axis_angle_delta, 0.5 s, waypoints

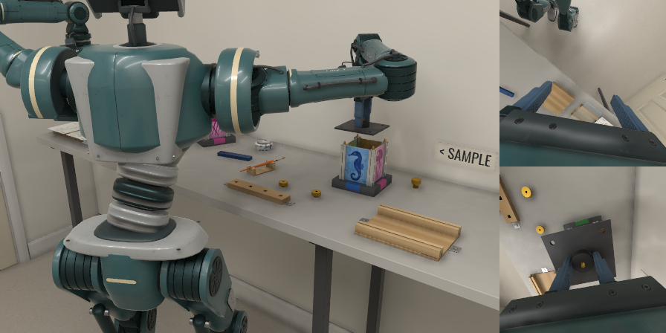R 408 -490 196, 0 0 -100, 89 -46 0, 38. L 367 319 285, 0 0 -100, 0 100 0, 110. Base. Camera -944 -407 562, 92 16 -35, 17 -99 -1

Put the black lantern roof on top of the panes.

right position: -0.3 -2.7 -2.8; rotation: -0.49 -0.30 0.82 0.5; gripper: 2.9
left position: 0.0 0.0 0.0
